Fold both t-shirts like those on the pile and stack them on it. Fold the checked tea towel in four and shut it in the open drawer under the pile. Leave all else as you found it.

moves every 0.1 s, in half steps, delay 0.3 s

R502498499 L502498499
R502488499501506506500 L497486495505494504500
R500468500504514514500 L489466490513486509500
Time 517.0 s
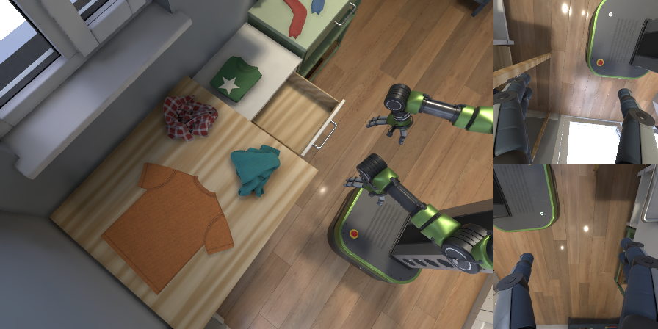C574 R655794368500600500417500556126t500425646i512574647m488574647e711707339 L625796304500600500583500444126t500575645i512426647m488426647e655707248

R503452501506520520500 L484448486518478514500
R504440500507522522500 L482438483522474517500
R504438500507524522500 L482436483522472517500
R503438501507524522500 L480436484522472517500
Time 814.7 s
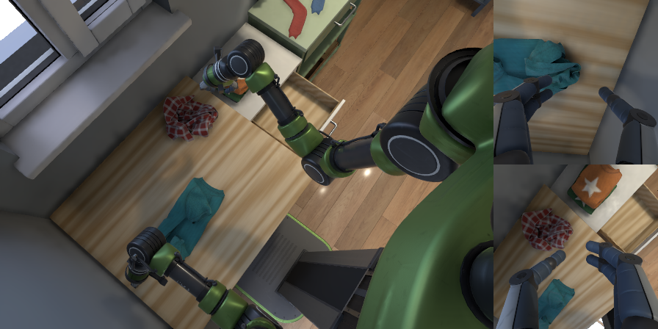C574 R484716373496597525599500516030t500476646i512523647m488523647e559697305 L431758237499600500443500418070t500544646i512457646m488457647e510700200

hold
hold
hold
hold
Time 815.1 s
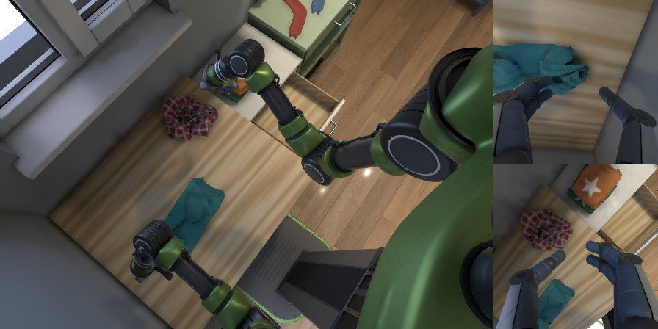C574 R484716373496597525599500516030t500476646i512523647m488523647e559697305 L435754241499600500441500419070t500544646i512457646m488457647e511700199

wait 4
L513504509t500493500i500505500m500505500
L523510518500498500500t500490500
L534516528t500495500i500505500
L538520535500496500500t500495500i500505500m500505500
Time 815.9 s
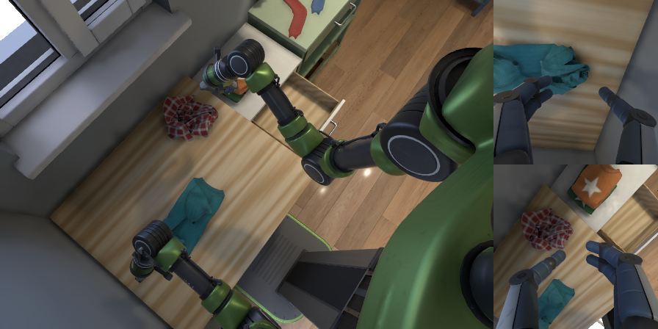C574 R484716373496597525599500516030t500476646i512523647m488523647e559697305 L435754241500600501441500419070t500544646i512457646m488457647e511700199

L543522539499496498500i500505500m500505500
L544522541499496498500t500499500i500501500m500501500
L544520541t500493499i500504500m500505499
L543520539500496500500t500499500i500502500m500502500
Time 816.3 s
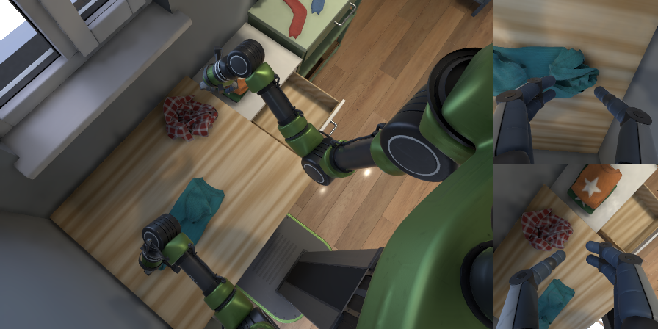C574 R484716373496597525599500516030t500476646i512523647m488523647e559697305 L440757246499600500442500418056t500536646i512463646m488463647e511700198

L539518537t500494499i500505500m500505499
L535516530t500502500i500501500m500501500
L522510519502498499500
hold
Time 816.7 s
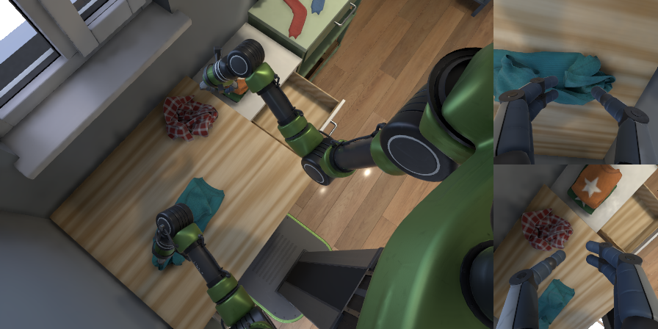C574 R484716373496597525599500516030t500476646i512523647m488523647e559697305 L448761253500600499444499417049t500532645i512466646m488467646e509700199

hold
R501498497
hold
L502500499t500496500i500504500m500504500
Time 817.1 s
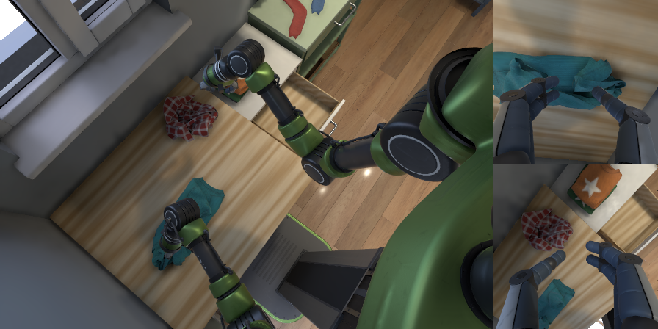C574 R484716373496597525599500516030t500476646i512523647m488523647e559697305 L451763257500600500445500416049t500534645i512467646m488468646e508700199

L500508500t500490500i500510500m500505500
L497516499500502500500t500495500i500505500
L496524500t500495500i500505500m500505500
L496530500t500497500i500504500m500504500
L494534501500502500500m500504500
L496538500t500495499i500504499m500504499
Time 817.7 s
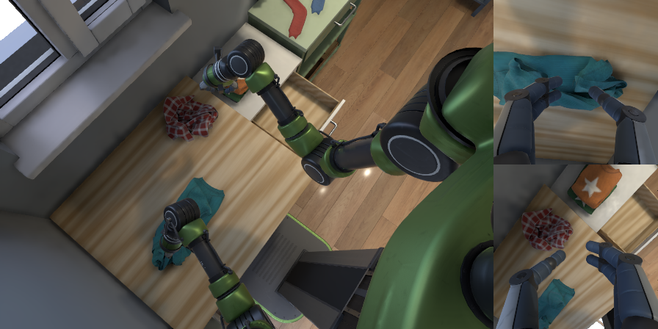C574 R484716373496597525599500516030t500476646i512523647m488523647e559697305 L451764257500600500445500416040t500528645i512472647m488471646e508700200

L497538499t500499500i500501500m500502500
L499538498t500495499i500504499m500503499
L501538497t500501501i500500501m500500501
L501536497
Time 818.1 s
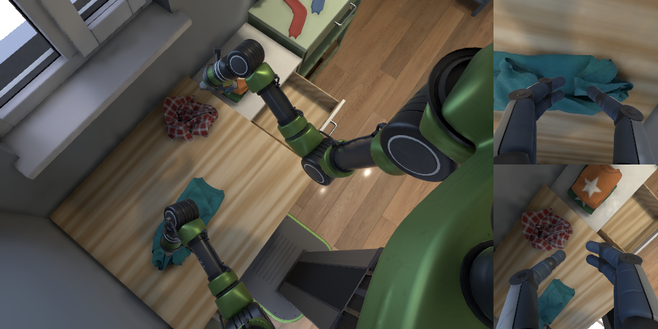C574 R484716373496597525599500516030t500476646i512523647m488523647e559697305 L450770257500600500444500417030t500524645i512477646m488476646e507700201

L501534497
L501528497i500499500
L501518497
hold
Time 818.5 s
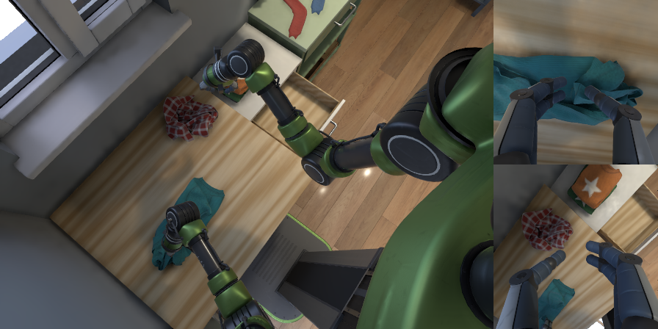C574 R484716373496597525599500516030t500476646i512523647m488523647e559697305 L450777257500600500444500417028t500523645i512478647m488477646e506700202

hold
hold
L500502500
L498506501t500499500m500501500
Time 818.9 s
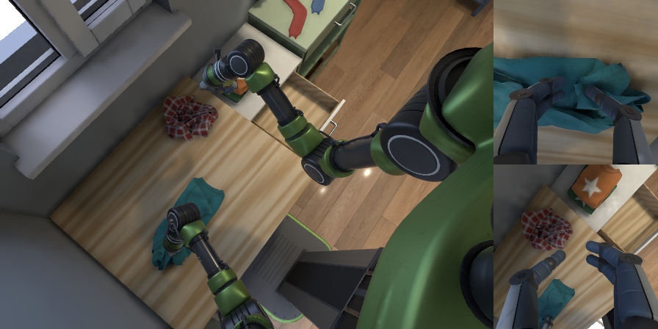C574 R484716373496597525599500516030t500476646i512523647m488523647e559697305 L450781257500600500444500417029t500524646i512477647m488477647e506700203

Lt500495499i500503499m500504499
Lt500498500i500503500m500503500
Lt500495498i500504499m500504499
Lt500498500i500502500m500503500
Lt500496499i500502499m500503499
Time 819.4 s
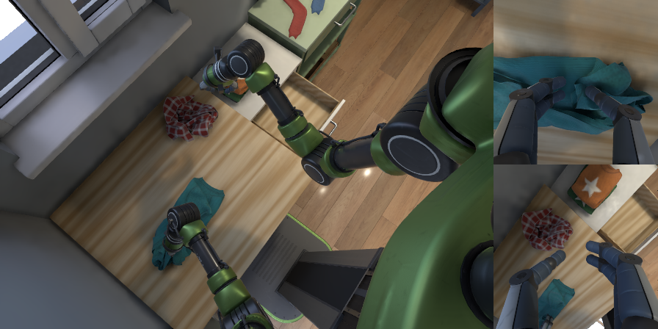C574 R484716373496597525599500516030t500476646i512523647m488523647e559697305 L449782257500600500444500417028t500523646i512477647m488478647e506700204

Lt500491497i500506498m500507498
Lt500499500i500501500m500501500
Lt500495498i500504499m500504499
Lt500504502i500498501m500498501
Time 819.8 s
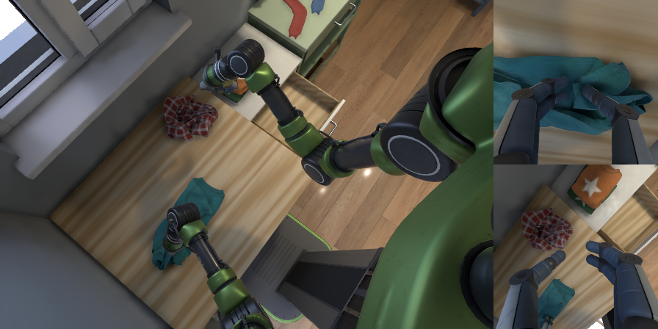C574 R484716373496597525599500516030t500476646i512523647m488523647e559697305 L449782257500600500444500417020t500519645i512481646m488481646e506700204

Lt500495499i500504499m500504499
Lt500503502i500500501m500499501
Lt500498500i500502500m500502500
Lt500494498i500505499m500506499
Lt500490496i500508498m500509498
Lt500483492i500514495m500514495
Lt500501503i500501502m500501502
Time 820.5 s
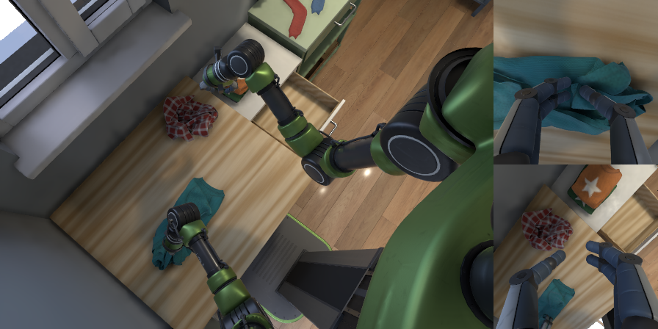C574 R484716373496597525599500516030t500476646i512523647m488523647e559697305 L449782257500600500444500417012t500514644i512485646m488485646e506700204

Li500499503m500500503
Lt500510504i500498503m500495502
Lt500507502i500502502
Li500504501
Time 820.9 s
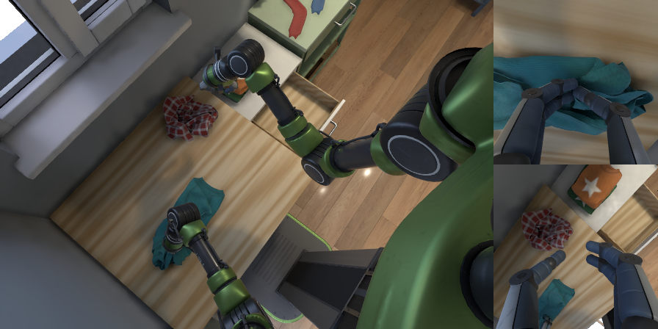C574 R484716373496597525599500516030t500476646i512523647m488523647e559697305 L449782257500600500444500417000t500506642i512493644m488492645e506700204

Li500505500
Li500506499
Lt500498500i500503499m500501500
Lt500488495i500508496m500509497
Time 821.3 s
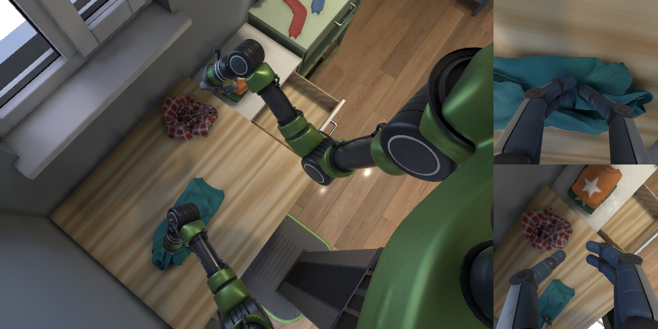C574 R484716373496597525599500516030t500476646i512523647m488523647e559697305 L449782257500600500444500417006t500514645i512493647m488488646e506700204

Lt500497500i500503500m500503500
Lt500496501m500504501
Lm500502501
Lt500497501m500504501
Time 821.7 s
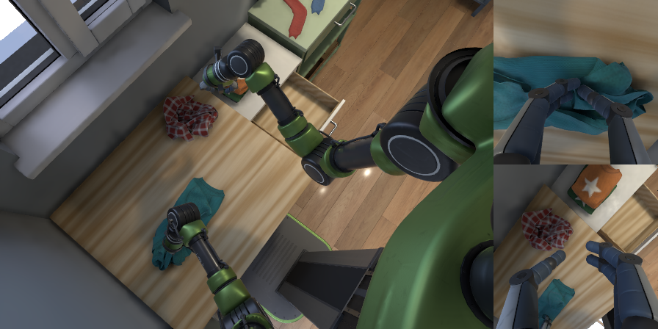C574 R484716373496597525599500516030t500476646i512523647m488523647e559697305 L449782257500600500444500417000t500509644i512499645m488491645e506700204

Lt500494500m500505500
Lt500494500m500505500
Lt500493499m500506499
Lt500488494i500510496m500510496
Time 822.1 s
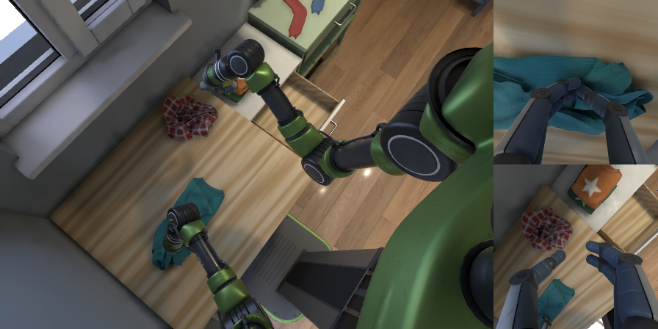C574 R484716373496597525599500516030t500476646i512523647m488523647e559697305 L449782257500600500444500417000t500508646i512498647m488494647e506700204

Lt500478487i500517491m500519491
Lt500472481i500522487m500524486
Lt500474483m500524487
hold
Li500519489
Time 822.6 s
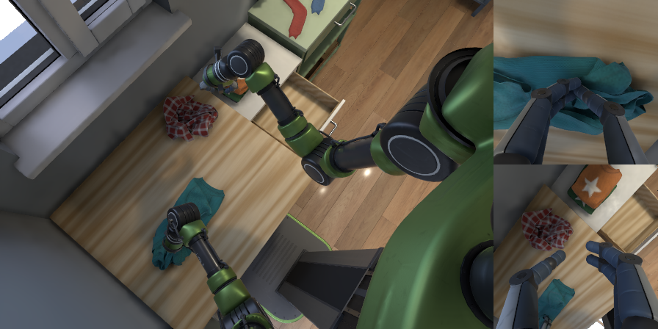C574 R484716373496597525599500516030t500476646i512523647m488523647e559697305 L449782257500600500444500417000t500505646i512499647m488494648e506700204

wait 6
L500486496
L496472490
L495460484
L493456481
L492454476
L490454473501502502500
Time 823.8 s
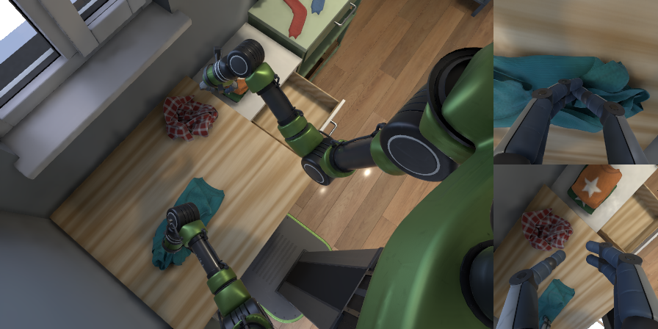C574 R484716373496597525599500516030t500476646i512523647m488523647e559697305 L449780257500600500444500417000t500503645i512501646m488495648e506700203

L490458469
L489460464
L491464459500500500500
L492468458
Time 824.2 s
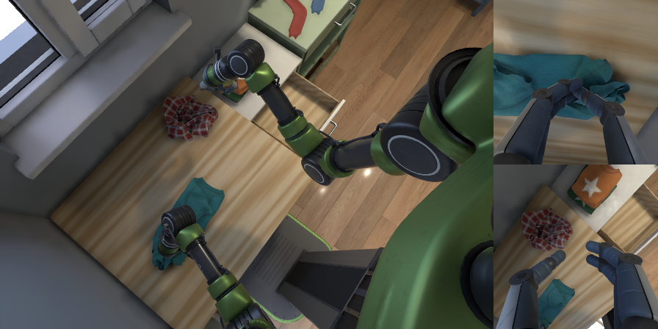C574 R484716373496597525599500516030t500476646i512523647m488523647e559697305 L447772253500600500444500417000t500503645i512501646m488495648e508700200

L492474458
L493480462
L496486474
hold
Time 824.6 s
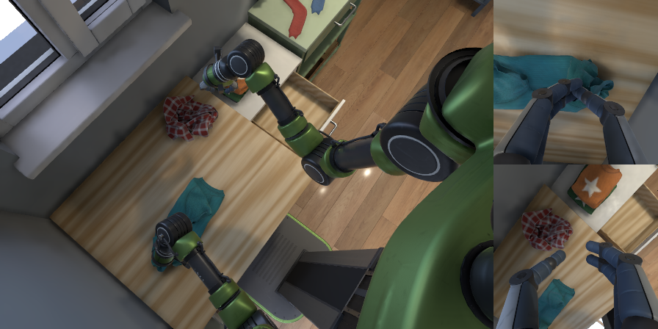C574 R484716373496597525599500516030t500476646i512523647m488523647e559697305 L445765247500600500443500418000t500503645i512501646m488495648e512699196

hold
hold
hold
hold
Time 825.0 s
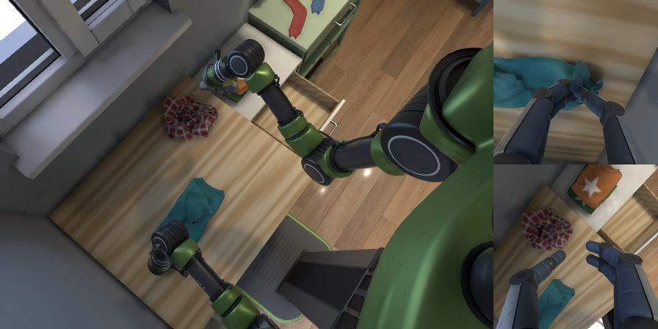C574 R484716373496597525599500516030t500476646i512523647m488523647e559697305 L444763242500600500443500418000t500503645i512501646m488495648e514699194

L500500486
L498502471500502500500
L497504457
L497508454500504500500
L499512453
L502514454500504500500
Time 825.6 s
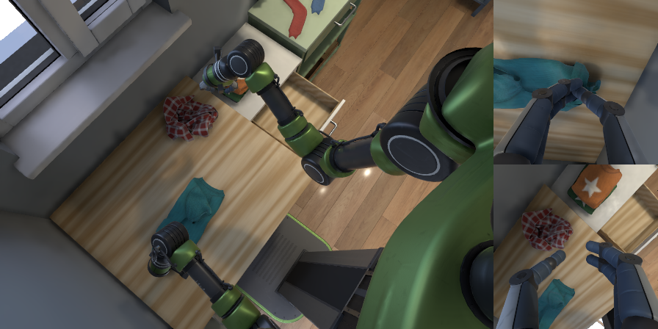C574 R484716373496597525599500516030t500476646i512523647m488523647e559697305 L444763240500600500443500418000t500503645i512501646m488495648e515699194

L504520457498504501500
L504524462498506501500
L505532466498506501500
L507534470500506500500
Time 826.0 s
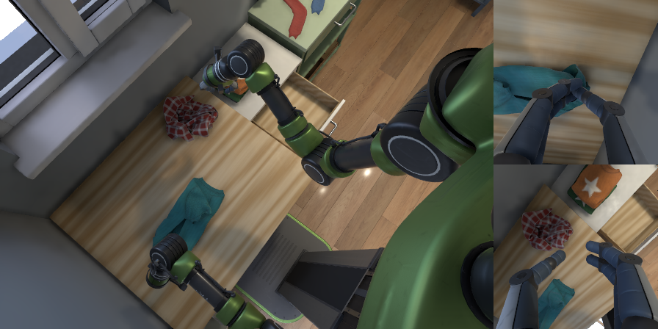C574 R484716373496597525599500516030t500476646i512523647m488523647e559697305 L443765232500600500442500419000t500503645i512501646m488495648e520698191

L507536474501506502500
L507532481
L504522488
L503510493500502500500
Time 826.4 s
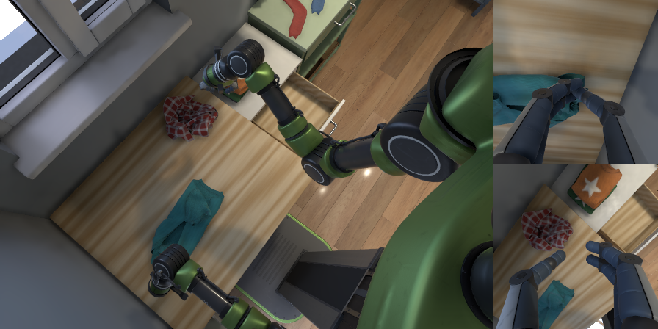C574 R484716373496597525599500516030t500476646i512523647m488523647e559697305 L444770226500600500439500421000t500503645i512501646m488495648e523697190

hold
L502500499
hold
L503502498
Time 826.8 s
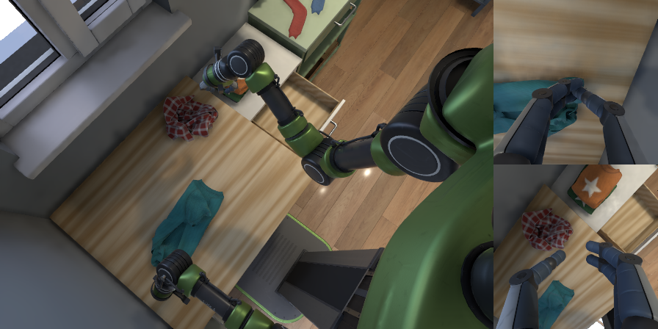C574 R484716373496597525599500516030t500476646i512523647m488523647e559697305 L445775223500600500437500422000t500503645i512501646m488495648e525697190

L508514495
L514526492
L517536489
L519538488i500518490m500522488
L514528492t500487491i500508494m500513492
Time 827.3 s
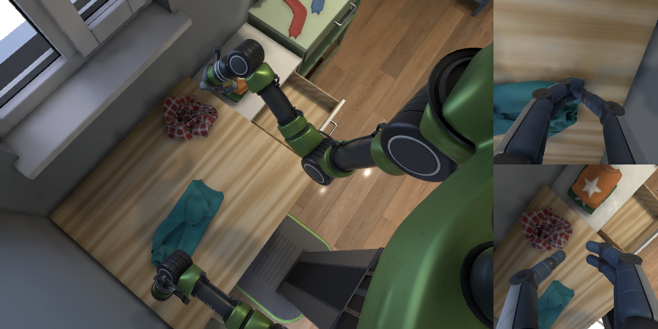C574 R484716373496597525599500516030t500476646i512523647m488523647e559697305 L445775223500600500437500423000t500503645i512501646m488495648e525697190

Lt500507499i500488500m500494498
Lt500516500i500476501m500483499
Lt500524502i500480501
Lt500522502i500481501m500481500
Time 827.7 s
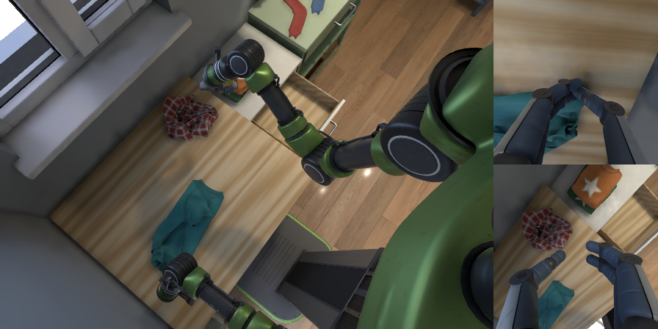C574 R484716373496597525599500516030t500476646i512523647m488523647e559697305 L448781222500600500437500423000t500503645i512501646m488495648e526697189

Lt500512501m500490500
Lt500504500m500495500
hold
Lt500499500
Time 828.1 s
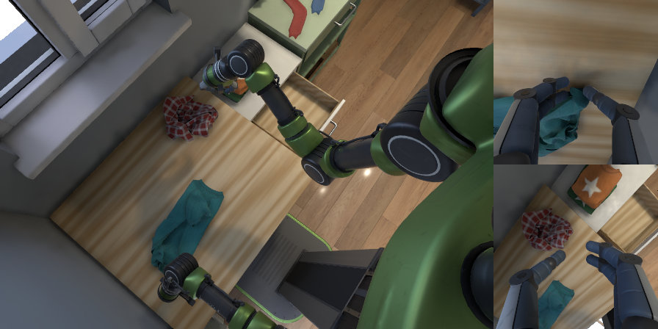C574 R484716373496597525599500516030t500476646i512523647m488523647e559697305 L448782221500600500437500423021t500520645i512482647m488481646e526697189

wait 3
L502476496t500504500i500496500m500497500
L503454493t500512500i500488500m500488500
L502434492500498500500t500517500i500483500m500483500
L500428496
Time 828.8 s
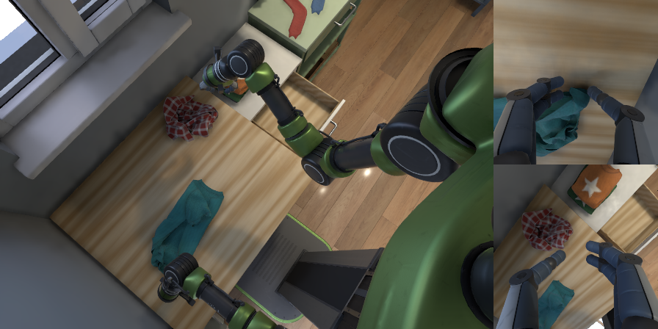C574 R484716373496597525599500516030t500476646i512523647m488523647e559697305 L448782221500600500437500423035t500527645i512474646m488474646e526697189

L490422506500496500500
L479422520500494500500
L468428532500492500500
L462438541500492500500
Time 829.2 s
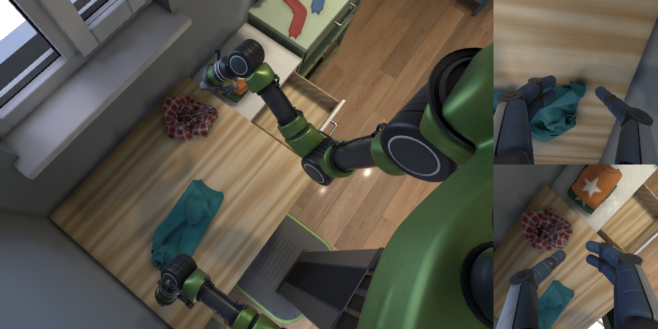C574 R484716373496597525599500516030t500476646i512523647m488523647e559697305 L448774220500600500437500422059t500539646i512463647m488463647e529696187

L457452548
L456464554500494500500
L453476557
L454482559500496500500
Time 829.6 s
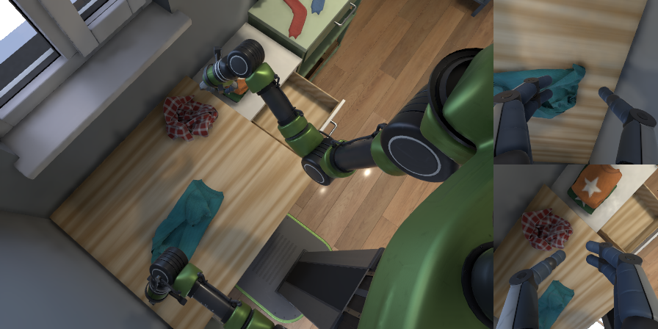C574 R484716373496597525599500516030t500476646i512523647m488523647e559697305 L443760225500600500441500420069t500544645i512457646m488457646e525697190

L456488558500496500500
L460492553
L473496536
hold
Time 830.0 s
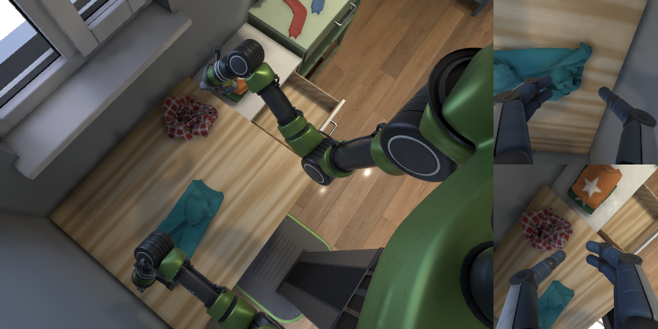C574 R484716373496597525599500516030t500476646i512523647m488523647e559697305 L436755234500600500443500418069t500544645i512457646m488457646e514699197

hold
hold
hold
hold
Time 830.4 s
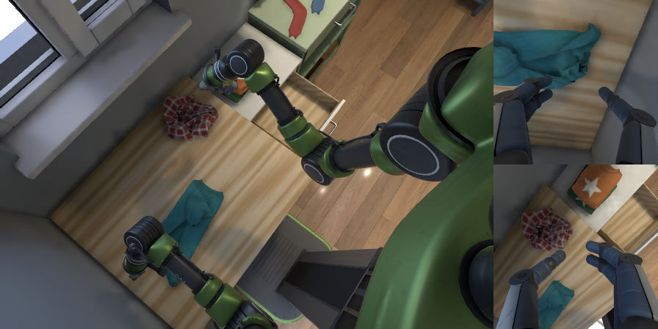C574 R484716373496597525599500516030t500476646i512523647m488523647e559697305 L430754243500600500444500417069t500544645i512457646m488457646e507700202

L498502501500508500500t500499500i500501500m500501500
L495504503500516500500t500492499i500506500m500506500
L493506504500524500500t500497500i500503500m500504500
L493506504500530500500t500493500i500506500m500506500
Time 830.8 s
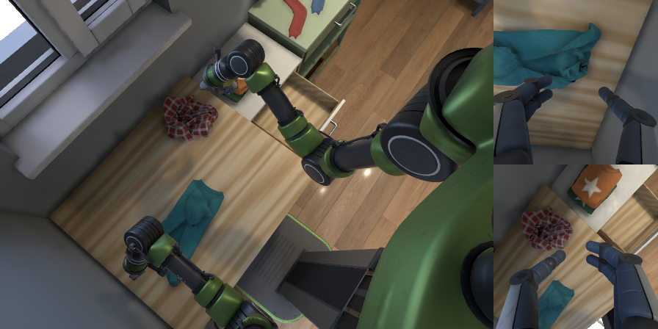C574 R484716373496597525599500516030t500476646i512523647m488523647e559697305 L430754243500600500444500417069t500544645i512457646m488457646e507700202

L493506504500532500500t500484497i500514498m500514498
L492506505500534500500t500500501i500501500m500501500
L490508506501536502500t500504500
L490510506501540502500m500493501
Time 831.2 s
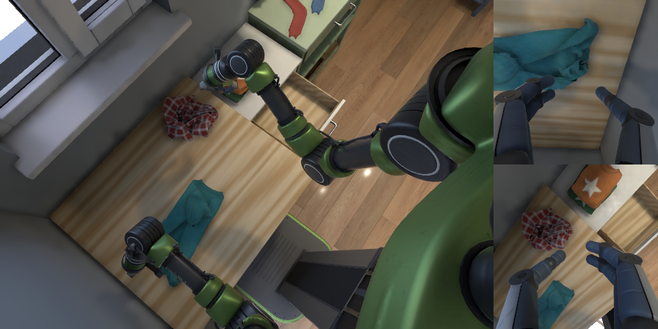C574 R484716373496597525599500516030t500476646i512523647m488523647e559697305 L429755244500600500434500425061t500539645i512461647m488461646e507700202

L490510506500540500500t500504500
L490510506500540500500
L488508507500542500500
L488510507503542501500
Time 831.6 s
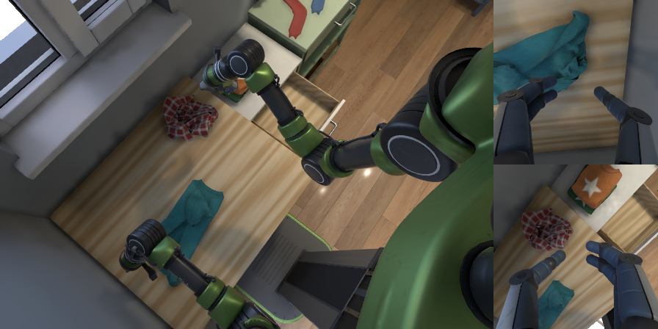C574 R484716373496597525599500516030t500476646i512523647m488523647e559697305 L427757245500600500419500441057t500538645i512463646m488464646e508700201

L487508506503542501500
L490510506501542502500
L490510506500540500500
L490510506500540500500
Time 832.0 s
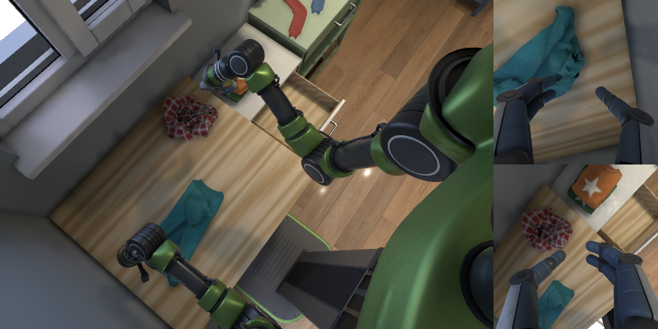C574 R484716373496597525599500516030t500476646i512523647m488523647e559697305 L424758246500600500407500463059t500539645i512462646m488462646e509700200

L490508506500538500500
L490508506501536502500
L490508506501534502500
L492508505501532502500
